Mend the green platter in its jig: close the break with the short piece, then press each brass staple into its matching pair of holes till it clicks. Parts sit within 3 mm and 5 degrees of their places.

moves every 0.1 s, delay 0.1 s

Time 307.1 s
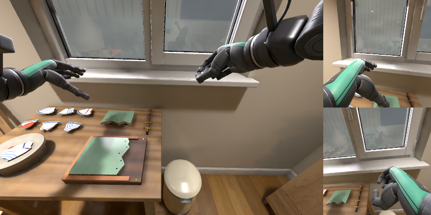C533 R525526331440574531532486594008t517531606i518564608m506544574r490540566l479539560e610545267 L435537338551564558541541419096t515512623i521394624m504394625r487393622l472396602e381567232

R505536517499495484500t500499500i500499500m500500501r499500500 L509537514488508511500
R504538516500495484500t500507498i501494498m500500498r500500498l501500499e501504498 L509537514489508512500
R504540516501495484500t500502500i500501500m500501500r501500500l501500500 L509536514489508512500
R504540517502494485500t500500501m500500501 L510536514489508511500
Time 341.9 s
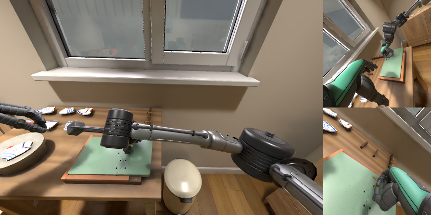C533 R472587316495600500502500600000t517538606i519555607m507545563r490543556l478542551e558558291 L414554293521597516424526441094t515508624i521399626m504399626r487398622l472398604e376565209

Rt500497500i500503500
Rt500496500i499504501
Rt500496500i499508501m500499504r500498504l500499503
Ri498508501m500499506r500499503
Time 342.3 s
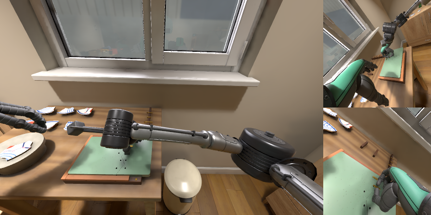C533 R472587316495600500502500600002t517534606i519557607m507545563r490543556l478542551e558558291 L414554293521597516424526441094t515508624i521399626m504399626r487398622l472398604e376565209

Ri498508501m500500506r500498507l501498505
Rm500500506r500499504l500499503
R500499501i499505502m500499505r500500504l500500503
R500497502r500500502l500500502
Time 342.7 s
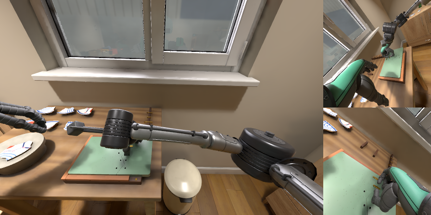C533 R472587316495600500502500600006t517532606i518563607m507544571r490541562l478540556e558558291 L414554293521597516424526441094t515508624i521399626m504399626r487398622l472398604e376565209

R500495505504500500500i499502502r500500502
R499494509512501500500m500500501r500500502l501500501
R498496508513501500500i500499500r500500502l501500501
R498500504i500497499r500499501
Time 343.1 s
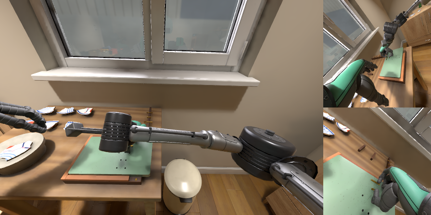C533 R472585319495599510503490599008t517532606i517566609m507543574r490541565l478540558e558557291 L414553293521597516424526441094t515508624i521399626m504399626r487398622l472398604e376565209

R500504501l500499501
R500507500
R500507499t500499501i500499500
R501508500i500499500
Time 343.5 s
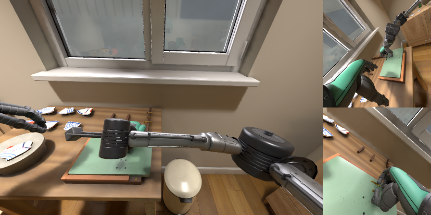C533 R472587320495599514503487599006t517533605i518563608m507543574r490540566l478539559e558557291 L414553293521597516424526441094t515508624i521399626m504399626r487398622l472398604e376565209

R501508501
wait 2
Rt501497504
hold
Rt501496505i500499500
hold
R502502504t501495506i500500499
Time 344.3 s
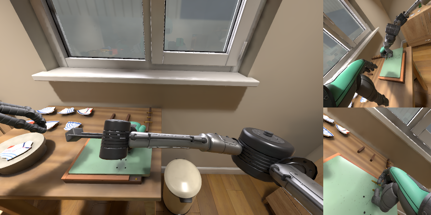C533 R472587320495599513503487599005t517533604i518562608m507543574r490540566l478539559e558558291 L414554293521597516424526441094t515508624i521399626m504399626r487398622l472398604e376565209

R504494508499500500500t501494506i500501500e504493501
R509489518496500501500t501494505e510491502
R515487531493499503500t500498502e516492500
R519490538491499503500t499502498e517494499
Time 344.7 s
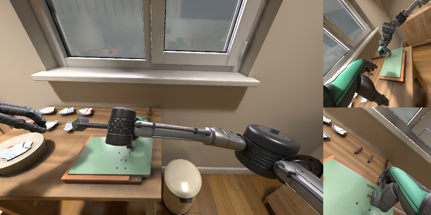C533 R474584325494599509503491600011t518527610i518563608m507543574r490540566l478539559e560555291 L414554293521597516424526441094t515508624i521399626m504399626r487398622l472398604e377565208

R519493540493499501500t499504497e512493500
R519500540496500498500t499503497e506494501
R518504540499500496500
R516507535500500495500
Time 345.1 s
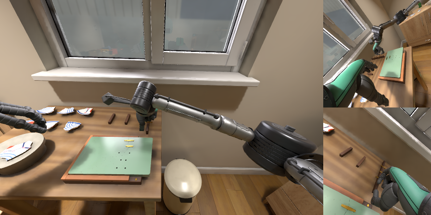C533 R483582342494600500502500600008t517530607i518563608m507543574r490540566l478539559e565553291 L414554293521597516424526441094t515508624i521399626m504399626r487398622l472398604e376565209

R513508526500500495500
R508508516
R503508507
R501506501
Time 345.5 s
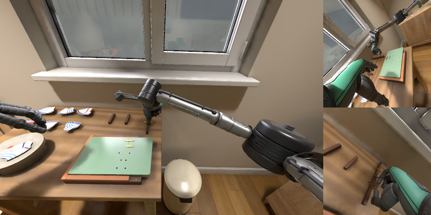C533 R488586352499600499502501600007t517531607i518563608m507543574r490540566l478539559e564552291 L414554293521597516424526441094t515508624i521399626m504399626r487398622l472398604e376565209

hold
R500500500
hold
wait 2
R497504504
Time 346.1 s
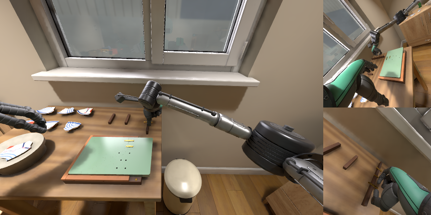C533 R488587352499600499502501600007t517531607i518563608m507543574r490540566l478539559e564552291 L414554293521597516424526441094t515508624i521399626m504399626r487398622l472398604e376565209

R494509508
R495511506
R498510502
R501506500
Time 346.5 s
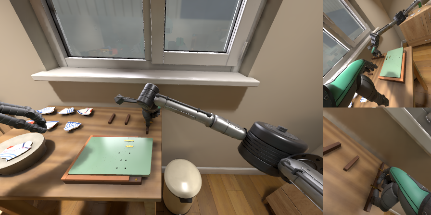C533 R486590354500600499502501600007t517531607i518563608m507543574r490540566l478539559e562553291 L414554293521597516424526441094t515508624i521399626m504399626r487398622l472398604e377565208

R501503499
hold
Rt500502500i500497500
Rt500504500i500496501
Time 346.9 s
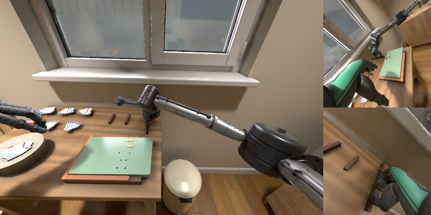C533 R486591355499600500502500600007t517531607i518563607m507543574r490540566l478539559e562554291 L414554293521597516424526441094t515508624i521399626m504399626r487398622l472398604e376565209

Ri500496501
Rt500503500i500495501
Rt500502500i500495500
Rt500502500i500495500
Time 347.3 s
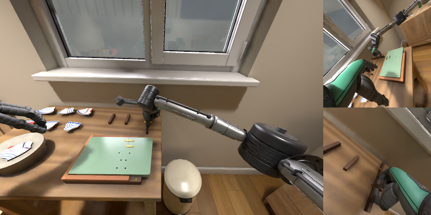C533 R486591355499600500502500600001t517535607i518558608m507543574r490540566l478539559e562554291 L414554293521597516424526441094t515508624i521399626m504399626r487398622l472398604e376565209

Rt500502499i500495500
Rt500502500
Rt500503500i500496500
Rt500499500i500499500
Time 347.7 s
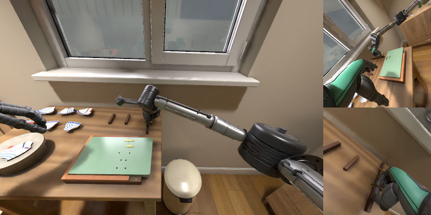C533 R486591355499600500502500600000t517537607i519554607m507543574r490540566l478539559e562554291 L414554293521597516424526441094t515508624i521399626m504399626r487398622l472398604e376565209

Rt501502498i501497498m500500498r500500498l501500498
Rm500500497r500500497
Rt500504498i500496499m500500497r500500497l501500497
Ri500496499m500500497r500500497
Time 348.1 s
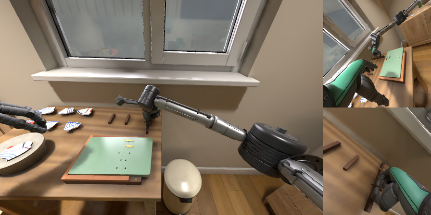C533 R486591355499600500502500600000t518537606i519554607m507543572r490540564l479539557e562554291 L414554293521597516424526441094t515508624i521399626m504399626r487398622l472398604e376565209

Rm500500497r500500497l500500498
Rm500500497r500500497l500500498
hold
R500501499m500500497r500501497l501501498
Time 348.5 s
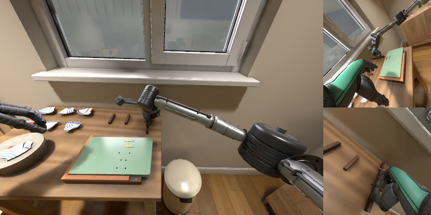C533 R486591355499600500502500600000t517537606i519553607m507543568r490540560l479539555e562554291 L414554293521597516424526441094t515508624i521399626m504399626r487398622l472398604e376565209

R500498499
R500493498m500500497l500501498
R498484490500500502500
R495479480500500505500t501505498i501495498m500501498r499501498l500501499e508494500
